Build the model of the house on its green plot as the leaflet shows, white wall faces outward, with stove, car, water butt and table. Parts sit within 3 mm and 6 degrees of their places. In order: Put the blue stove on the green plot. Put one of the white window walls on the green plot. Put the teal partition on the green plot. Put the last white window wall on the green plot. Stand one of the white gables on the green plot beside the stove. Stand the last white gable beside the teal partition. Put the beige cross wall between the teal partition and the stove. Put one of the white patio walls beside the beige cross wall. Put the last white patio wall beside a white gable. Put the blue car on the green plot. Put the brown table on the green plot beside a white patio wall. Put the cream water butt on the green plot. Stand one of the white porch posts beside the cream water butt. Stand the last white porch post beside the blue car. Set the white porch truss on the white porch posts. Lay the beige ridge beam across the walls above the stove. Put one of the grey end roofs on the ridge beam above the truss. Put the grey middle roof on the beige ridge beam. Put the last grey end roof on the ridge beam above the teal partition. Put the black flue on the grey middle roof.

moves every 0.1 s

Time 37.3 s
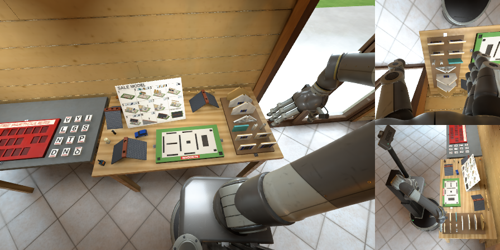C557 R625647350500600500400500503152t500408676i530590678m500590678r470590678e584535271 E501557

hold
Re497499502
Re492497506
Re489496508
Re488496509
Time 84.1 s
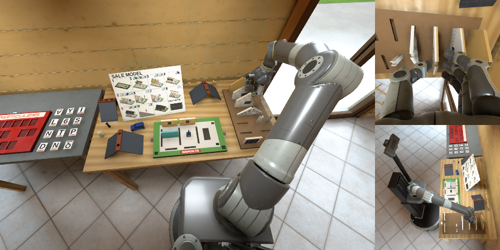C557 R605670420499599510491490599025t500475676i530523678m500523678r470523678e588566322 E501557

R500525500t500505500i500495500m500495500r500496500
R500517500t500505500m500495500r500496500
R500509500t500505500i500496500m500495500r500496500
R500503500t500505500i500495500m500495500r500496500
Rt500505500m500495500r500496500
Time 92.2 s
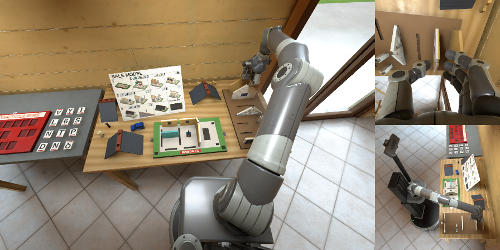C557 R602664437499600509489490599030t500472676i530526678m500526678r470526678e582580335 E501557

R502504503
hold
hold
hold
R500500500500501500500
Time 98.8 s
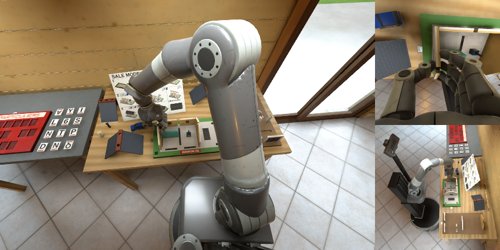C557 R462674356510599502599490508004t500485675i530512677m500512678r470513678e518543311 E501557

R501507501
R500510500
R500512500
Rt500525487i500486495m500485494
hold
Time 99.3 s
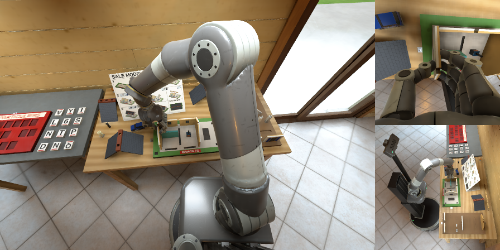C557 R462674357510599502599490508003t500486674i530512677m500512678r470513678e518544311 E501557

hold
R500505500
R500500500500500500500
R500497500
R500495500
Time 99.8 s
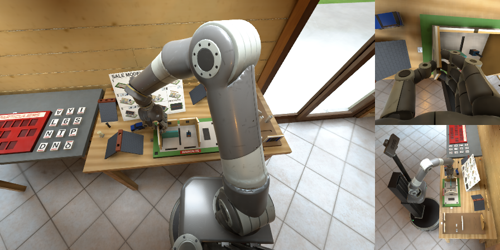C557 R462674356510599502599490508003t500486674i530513678m500513678r470513678e518543310 E501557

hold
hold
hold
R500500499500500499500
R500501498501500498500
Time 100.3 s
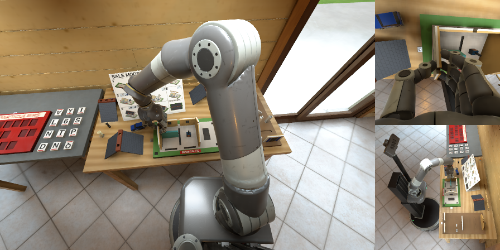C557 R462673356511599502599489508003t500486674i530513678m500513678r470513678e518543310 E501557

hold
R500501499
R501503500
R500506500
R500507500
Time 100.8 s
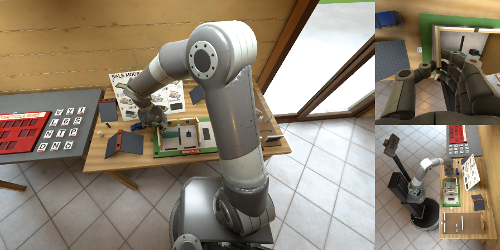C557 R462675356512599503599488508003t500486674i530513678m500513678r470514678e517544310 E501557

R500507500
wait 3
Rt500518492i500488495m500488495r500489496
Rt500506498i500496499m500496499r500496499
R500499500t500499500i500501500m500501500r500501500
Rt500498500i500502500m500502500r500502500
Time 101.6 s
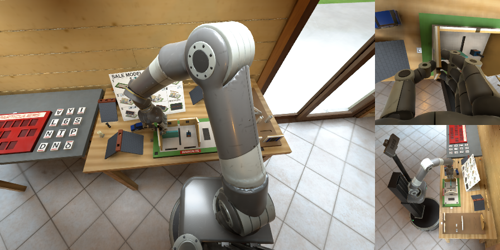C557 R462676356512599503599488508006t500485675i530514679m500514679r470514679e516544311 E501557

Rt500497499i500503499m500503499r500503499
Rt500496499i500504499m500504499r500504499
Rt500491501i500508500m500508500r500507500
R500497500t500493501m500506500
R500490500i500504500
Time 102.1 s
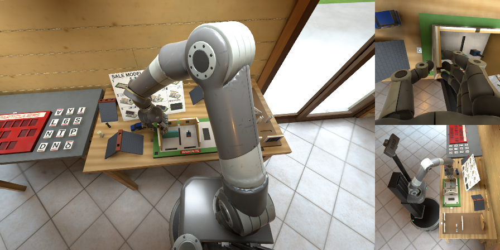C557 R462676356512599503599488508020t500478675i530521678m500521678r470521678e516544311 E501557

R502480501t500498501
R508469504500498500500
R519467511500494500500
R536479520499488500500
R548493527498485500500e528495501
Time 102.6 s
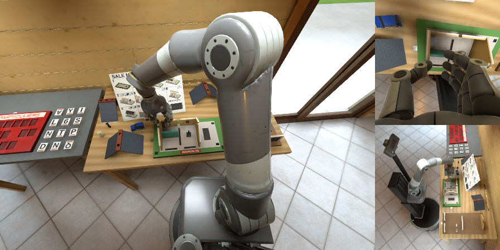C557 R471662361511599504598488518023t500476676i530522678m500522678r470523678e524538305 E501557

R550502529498484501500
R542506524499486501500
R526509514500492500500
R512510507500496499500
R504506503
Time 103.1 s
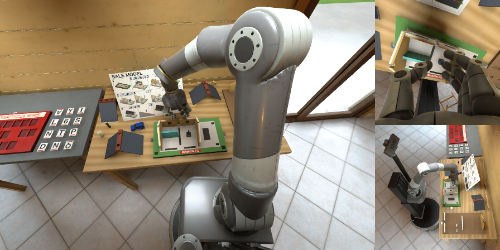C557 R490666372510599504592490538023t500476676i530522678m500522678r470523678e534538307 E501557

hold
hold
hold
B503500500
B514500500
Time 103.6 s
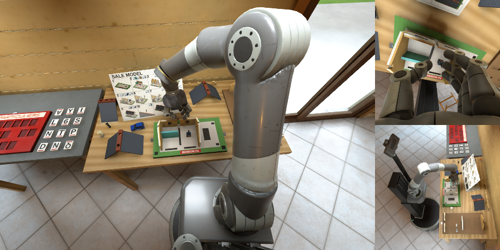C557 R490666372510599504592489539023t500476676i530522678m500522678r470523678e533538308 E501557

B529500500
B540500501
B543500501
B537500501
B523500500
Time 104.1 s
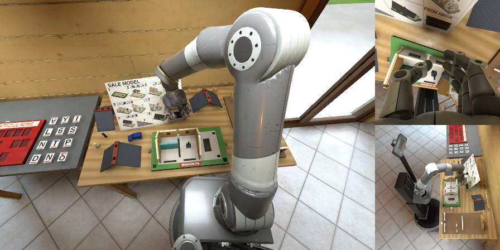C557 R490666371510599504592489538023t500476676i530522678m500522678r470523678e533538307 E501557

hold
hold
hold
hold
R506497504500498500500t500497500i500503500m500502500r500502500
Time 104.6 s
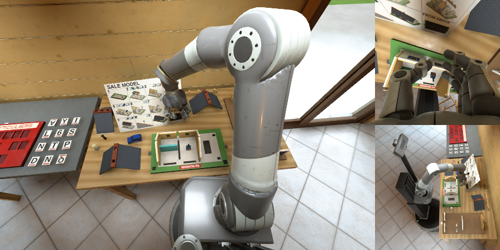C557 R490666372510599504592489538023t500476676i530522678m500522678r470523678e533538307 E501557

R514492508500495500500t500496500i500504500m500504500r500503500
R529492516500491501500
R542494524499487501500m500502500
R549495528499484500500
R552497530499483500500
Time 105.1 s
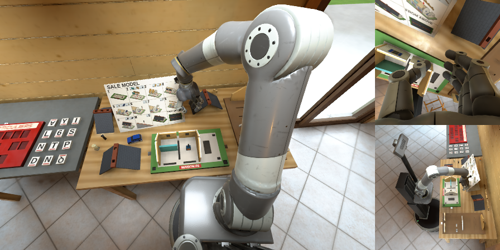C557 R505663380508600505584490554030t500472676i530526678m500526678r470526678e542538307 E501557

R553498531500483501500
R553499530500483501500e528508509
R553499530500483500500e529510510
R552499531500483500500
R552500530500483500500
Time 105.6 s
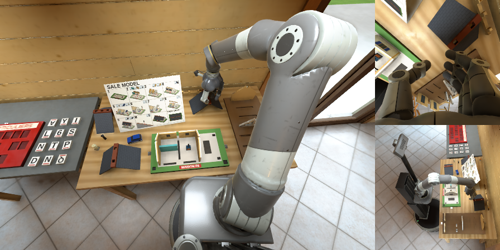C557 R537662399505600506559492580031t500472676i530526678m500526678r470526678e557543313 E501557

R553500530501483500500
R553500530501483500500
R552500530501483500500
R552501530501483500500
R552501531501483499500e528526515
